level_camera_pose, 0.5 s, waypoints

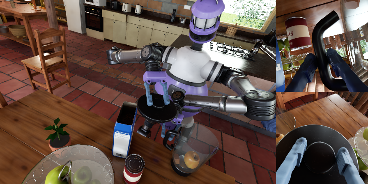R 130 337 422, 20 58 -79, -97 0 -24, 55. L 213 521 405, -34 43 -84, 93 0 -38, 19. Camera 1525, 8 58 81, 99 -14 0
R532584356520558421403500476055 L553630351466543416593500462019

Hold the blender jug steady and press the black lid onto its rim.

R575590340545558431416500446045 L553630351466543416593500462000
